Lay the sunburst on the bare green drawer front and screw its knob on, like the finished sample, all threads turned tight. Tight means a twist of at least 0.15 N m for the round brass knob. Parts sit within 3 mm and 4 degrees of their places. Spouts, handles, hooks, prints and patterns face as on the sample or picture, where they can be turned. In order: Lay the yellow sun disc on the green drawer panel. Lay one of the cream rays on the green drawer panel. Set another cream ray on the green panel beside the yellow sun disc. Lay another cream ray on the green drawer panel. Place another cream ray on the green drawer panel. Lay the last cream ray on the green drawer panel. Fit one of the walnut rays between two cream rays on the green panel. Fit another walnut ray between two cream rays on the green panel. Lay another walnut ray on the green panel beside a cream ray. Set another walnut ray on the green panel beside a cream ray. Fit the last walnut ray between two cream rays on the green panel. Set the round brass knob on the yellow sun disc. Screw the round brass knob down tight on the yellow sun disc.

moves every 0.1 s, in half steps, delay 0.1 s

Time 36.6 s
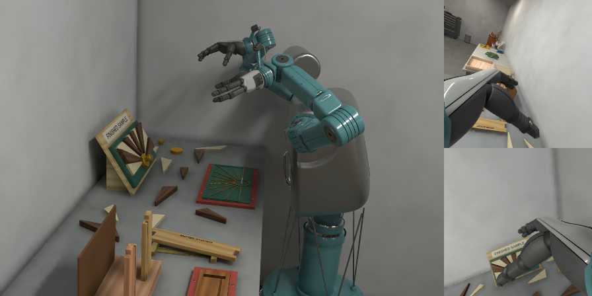C519 R499574707444549433421494561096t515488623i521606624m504606625e541592784 L504579602408538505505498600096t515512623i521394624m504394625e592591575

hold
B500504505
B501516518
B501531535
B500544549
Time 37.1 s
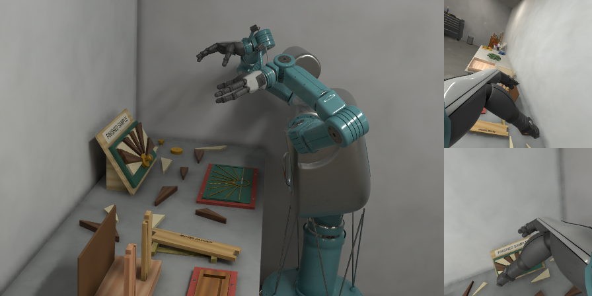C519 R496574695448549430418494557096t515488623i521606624m504606625e534592773 L508578590408538500499499600096t515512623i521394624m504394625e597591567

B500553558
B500556562
B500554560
B500547553
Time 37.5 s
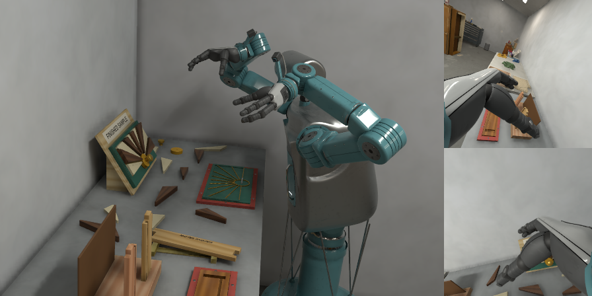C519 R494574647462550422409494541096t515488623i521606624m504606625e517592732 L525579546409538483481498598096t515512623i521394624m504394625e616591541

B500536541
B500522525
hold
hold
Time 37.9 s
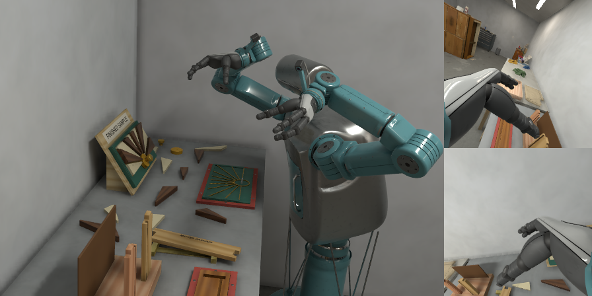C519 R497574625468550419406494533096t515488623i521606624m504606625e512592712 L536579527411538476473498596096t515512623i521394624m504394625e627591530

B500500500
R502494499e500502493 L502494499
R505482492e499502482 L506484494e507482500
R505466501e502496476 L505468501e511466503
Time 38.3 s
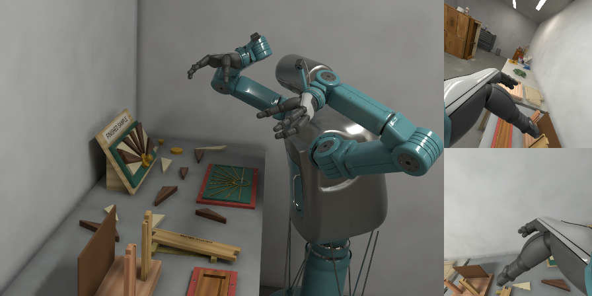C519 R497572625469550419406494533096t515488623i521606624m504606625e512592710 L536577527411538476473498596096t515512623i521394624m504394625e627589530

R505454504499500503500e506490475 L505454504499500503500e512452504
R504448500e511482475 L502448499e510442505
R502450499e511476479 L502450499e509440504
R498456501e513474487 L501456502e508444502
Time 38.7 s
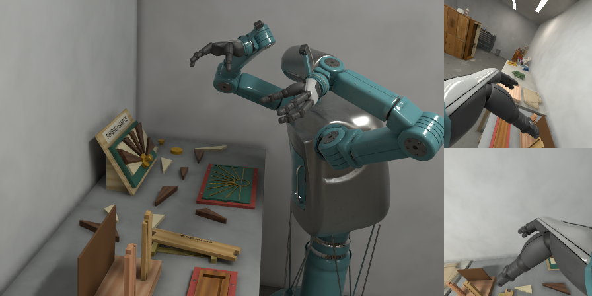C519 R498561626468549419406493533096t515488623i521606624m504606625e514588705 L537566527410537476473498596096t515512623i521394624m504394625e630578531

R498458501e513474487 L498456501e507446503
R499462498e512476488 L499460498e507448503
R499460498e513476487 L500460500e507448503
R500458500e513474487 L500460500e507448503
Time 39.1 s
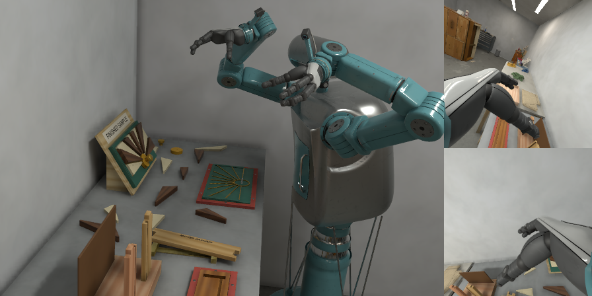C519 R498552625468549419406493533096t515488623i521606624m504606625e516583703 L537557527410537476473498596096t515512623i521394624m504394625e631566532

R498460501e513476487 L498460501e504448502
R496462500e512478486 L497460499e504448502
R497462499e513480483 L497462499e504446502
R497466499499500498500e512484481 L497466499501500497500e504446502
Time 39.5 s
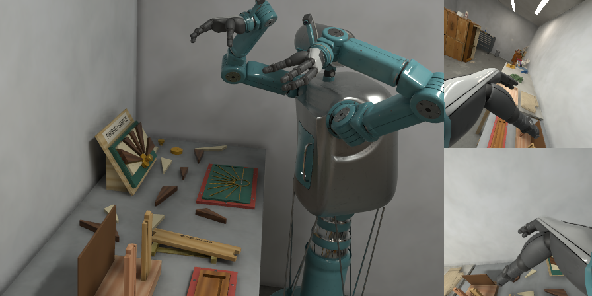C519 R497543625468549419406493533096t515488623i521606624m504606625e519578700 L536548527410537476473498596096t515512623i521394624m504394625e632555533

R496478500e511492479 L496476500e503454501
R495492499e507506477 L496490500e500476500
Re504508484 L496498500e500494500
R497500499 L497500499e500502500
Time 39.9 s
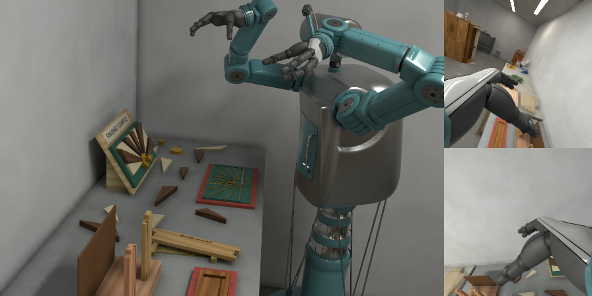C519 R496541625469549419406494533096t515488623i521606624m504606625e521578696 L536546527411538476473498596096t515512623i521394624m504394625e632548533

Le502500499
hold
hold
B507500501
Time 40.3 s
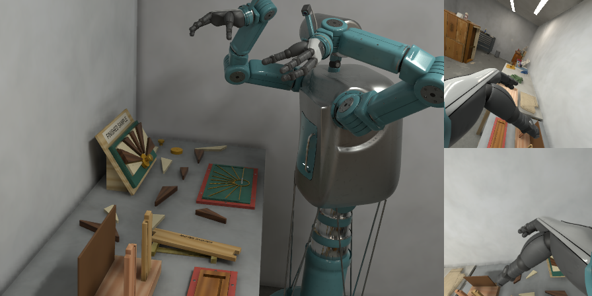C519 R496541625469549419406494533096t515488623i521606624m504606625e521578696 L536545527411538476473498596096t515512623i521394624m504394625e632548533

B519501503
R495502499502500499500 B528501505
B525501504
B513500502
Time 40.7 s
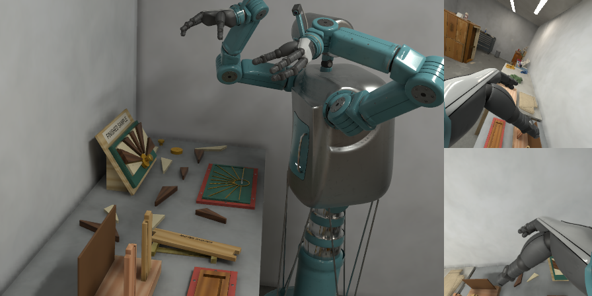C519 R486541622470550419405494532096t515488623i521606624m504606625e511578693 L526546525411539475472498596096t515512623i521394624m504394625e624548531

R511494503
hold
hold
hold
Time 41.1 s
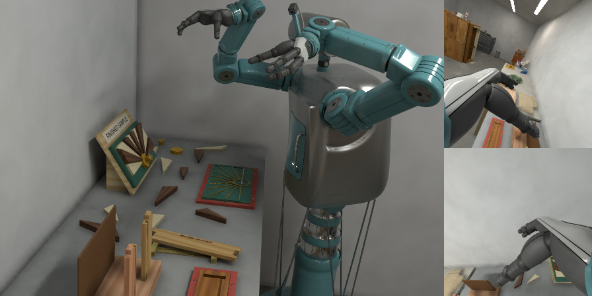C519 R487541623470550419405494531096t515488623i521606624m504606625e510578693 L527545525411538475472498596096t515512623i521394624m504394625e624548532

hold
hold
hold
L496504500503502501500
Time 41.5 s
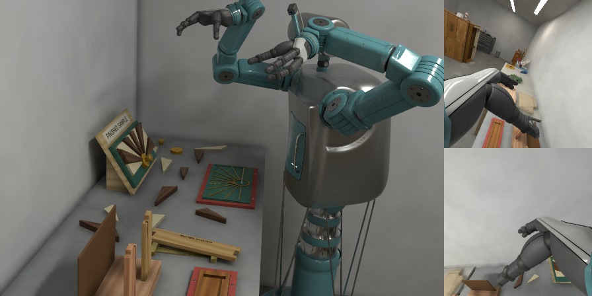C519 R487541623470550419405494532096t515488623i521606624m504606625e510578693 L527545525411538475472498596096t515512623i521394624m504394625e624548532

L489514504507506500500
L478526511514512501500e492510491
L466538518523518500500e489516486
L455548527533524501500e482524478
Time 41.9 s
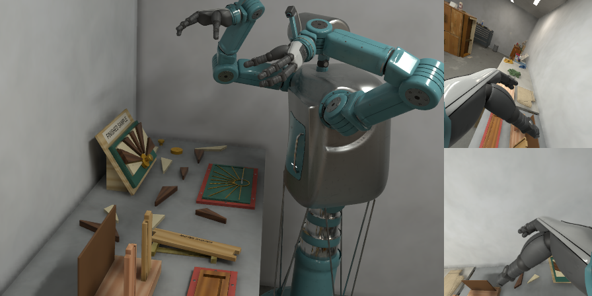C519 R487541623470550419405494532096t515488623i521606624m504606625e510578693 L522550528409540486480488597096t515512623i521394624m504394625e622551529

L448558538542530503500e476534472
L443564553550534505500e472542470
L440566567561536508500e467548469
L439562581571540509500e463558466
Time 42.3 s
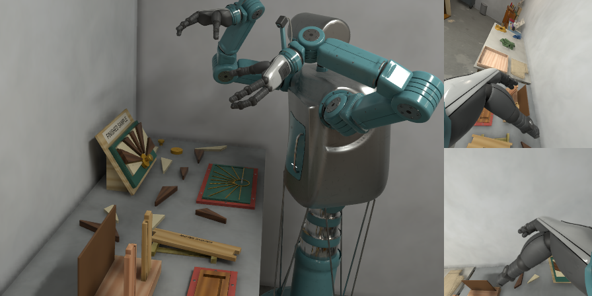C519 R487541623470550419405494532096t515488623i521606624m504606625e510578693 L510564540409535523504453588096t515512623i521394624m504394625e616559523

R500500500 L443552595581540510500e454566467
L447538606589540512500e452570471
L452520611598538511500e447578474
L456500606608536509500e441584480
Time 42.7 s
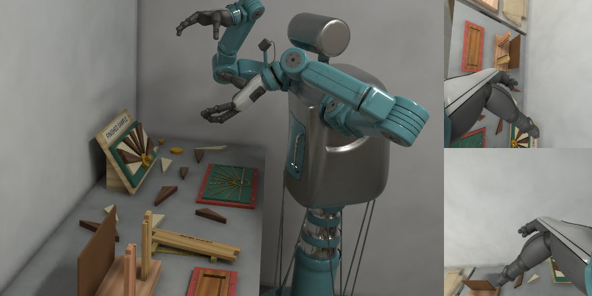C519 R487541623470550419405494532096t515488623i521606624m504606625e510578693 L499571564420499560529412537096t515512623i521394624m504394625e606574516

L459484595616530507500e436590487
L459472576621524504500e436592494
L457466552627520498500e435596504
L449472528629514490500e429598515
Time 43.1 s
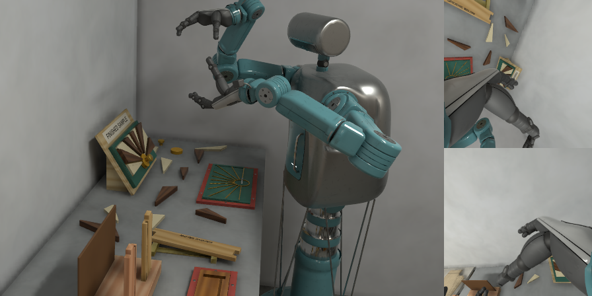C519 R487541623470550419405494532096t515488623i521606624m504606625e510578694 L491563579432444547531419449096t515512623i521394624m504394625e592593515

L440488506630508480500e429602526
L429512491628504472500
L423544488625498464500e434592545
L419580493619494454500
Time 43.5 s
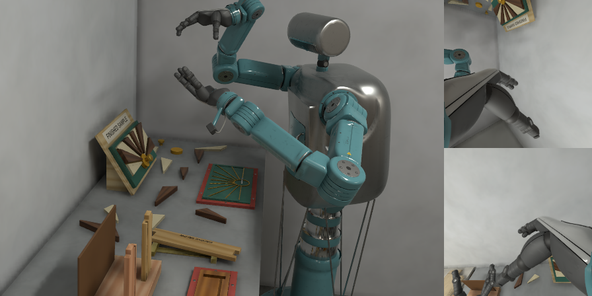C519 R487541623470550419405494532096t515488623i521606624m504606625e510578693 L476565577420441489520492402096t515512623i521394624m504394625e577614522

L421614508610494446500
L431638530601494439500
L446658554591494434500
L466666575577492430500
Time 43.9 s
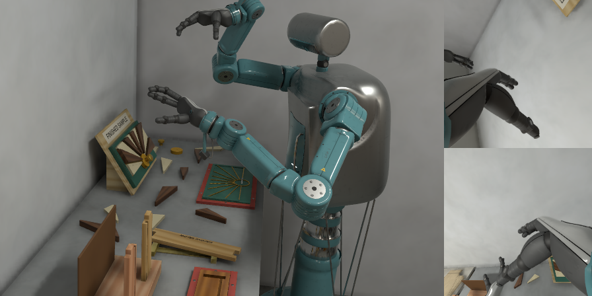C519 R487541623470550419405494532096t515488623i521606624m504606625e510578693 L460596581408502460535551422096t515512623i521394624m504394625e565631537

L482662579562490428500
L498648567543486432500
L509634546525482436500
L517620527512480442500
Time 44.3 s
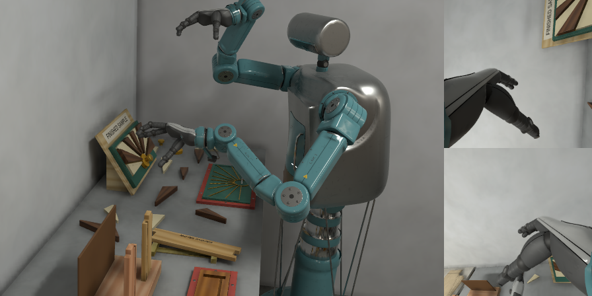C519 R487541623470550419405494532096t515488623i521606624m504606625e510578693 L459631595428558462569549446096t515512623i521394624m504394625e558641553

L520604514503482447500
L526590508499484452500
L528574504497486457500
L529560506496490463500
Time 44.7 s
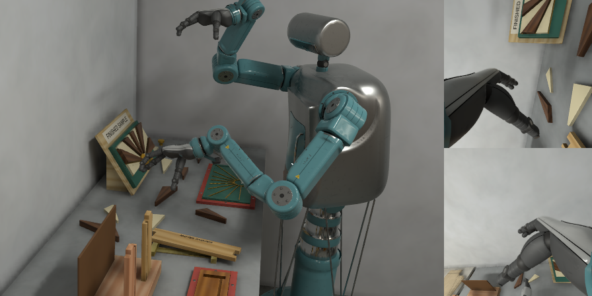C519 R487541623470550419405494532096t515488623i521606624m504606625e510578693 L466652597459579455587520456096t515512623i521394624m504394625e555643560

L527548507496494467500
L524536504496496474500
L518524503497496483500e499506517
L511514503498498489500
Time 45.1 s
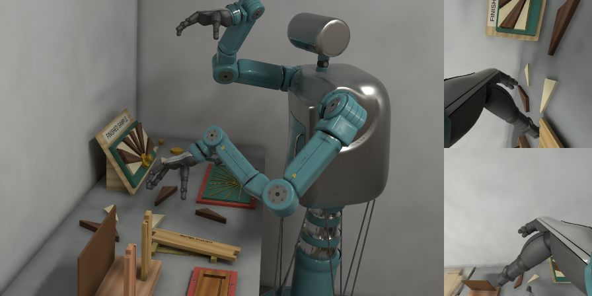C519 R487541623470550419405494532096t515488623i521606624m504606625e510578693 L471661599476584452591502459096t515512623i521394624m504394625e553644564

hold
L500502500
hold
hold
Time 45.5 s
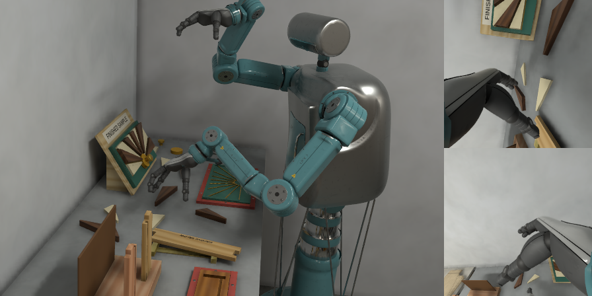C519 R487541623470550419405494532096t515488623i521606624m504606625e510578693 L472662599478585452591500459096t515512623i521394624m504394625e553644565

hold
Li499500500m500504500
Li498500500m500524497
Li496500500m501551480
Li495500500m502555456
Lm502536456
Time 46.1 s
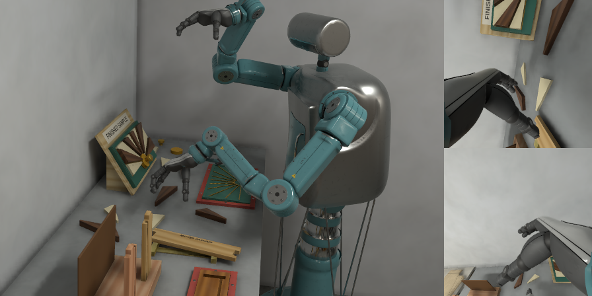C519 R487541623470550419405494532096t515488623i521606624m504606625e510578693 L472662599478585452591500459084t515512623i518395624m505432615e553644565

Lm501514472
hold
Lm500501495
Lm500500496
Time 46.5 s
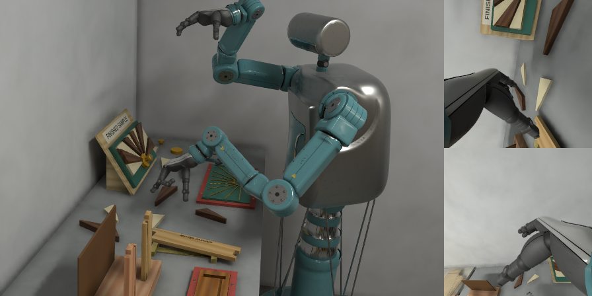C519 R487541623470550419405494532096t515488623i521606624m504606625e510578693 L472662599478585452591500459071t515512623i515396624m506457578e553644565

Ri499500500m500496500
Ri497500500m500476497
Ri496500500m501449480
Ri495500500m502444456
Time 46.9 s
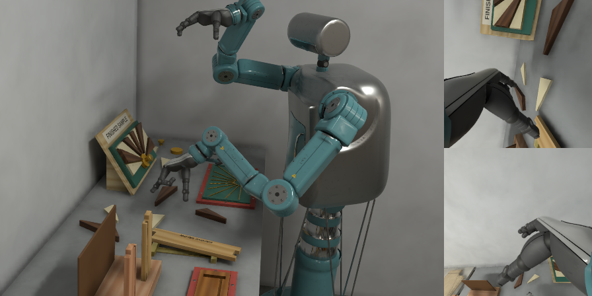C519 R487541623470550419405494532096t515488623i519606624m504591624e510578693 L472661599478585452591500459071t515512623i515396624m506456575e553644565

Rm502464456
Rm501487472
Rm501497491
Rm500499495
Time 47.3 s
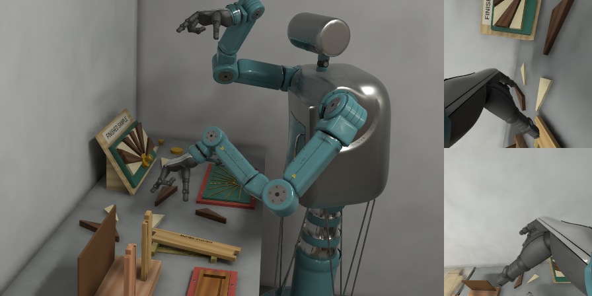C519 R487541623470550419405494532072t515488623i515605624m506544579e510578693 L472661599478585452591500459071t515512623i515396624m506456575e553644565

hold
hold
R496518521506494499500t500501500i500495501e493504535 Lt500499501i500502501
R492538545514486496500t500506502i500488502m500500499e487508575 Lt500494501i500508501
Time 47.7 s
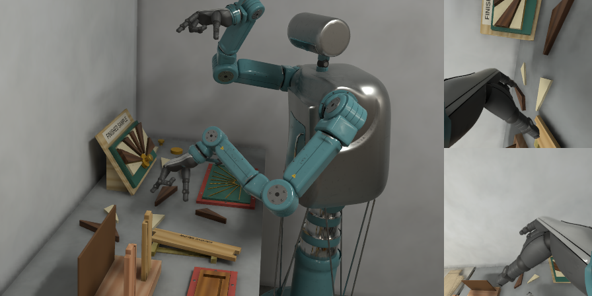C519 R487541623470550419405494531072t515488623i515605624m506544575e509578696 L472661599478585452591500459071t515512623i515396624m506456575e553644565

R487556564520480495500t500511501i500484501e489510609 Lt500488502i500512501
R486564574523476495500t500515501i500487500e496520610 Lt500486501i500512500
R486568578526476496500t500512500i500495500e502536597 Lt500489501i500511500
R487568575527476498500t500501500i500498500 Li500511500
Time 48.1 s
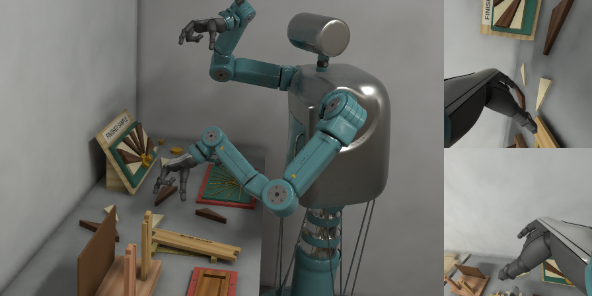C519 R484554637483563424402493516050t515501625i515588625m506544574e508583718 L472661599478585452591500459051t515499626i516410626m506456575e553644565

R487568575527474498500t500503500i500493500m500500499 L500500500t500496498i500511500
R487568575527474498500i500498500m500499500 Lt500493499i500504500
R485568577526476501500t500503500i500498500m500499500 Lt500490500i500504500
R487568575526476501500t500503500i500503500m500500501 Lt499500500
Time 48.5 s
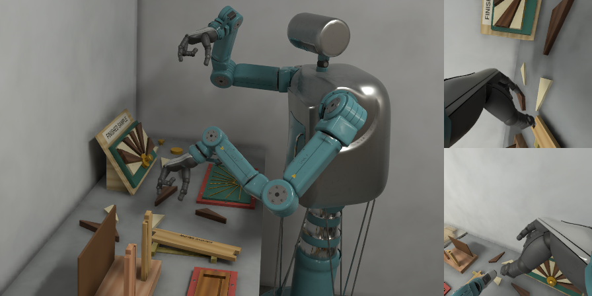C519 R482569654497577436400492496045t515504625i515585625m506543574e512593733 L472661599478585452591500459039t515492624i516420626m506456575e553644565

R487570575527476502500 Lt500497500i500508499m500500498
R487570575525476503500 Lt500497500i500501500m500500499
R489570574525476503500 Lt500496500
R489570574526476505500 Lt500496500m500500501
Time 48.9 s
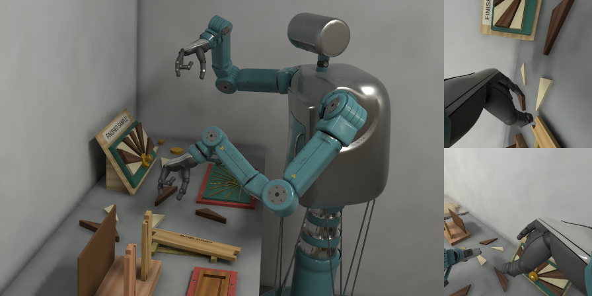C519 R480585671505587452403493477044t515506625i515587625m506543575e518601747 L472661599478585452591500459032t515488625i516425625m506456573e553644565

R489568574526478508500 Li500502500
R489570574524478509500 Li499499500
R489570574524476509500
R489570574524476509500 Lt500499500
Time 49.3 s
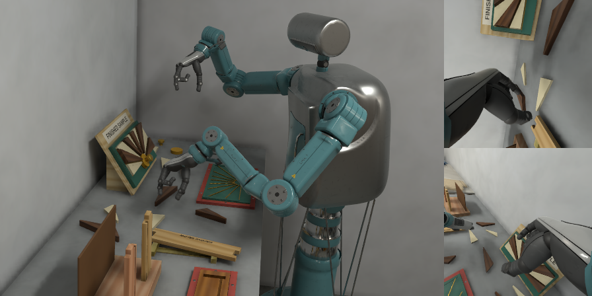C519 R477600688507595469409493459044t515506625i515587625m506543575e528606758 L472661599478585452591500459030t515485625i515423626m506456574e553644565

R489570574525476511500
R492572575524476513500e547522535
R492572575524478513500
R492572575523478514500
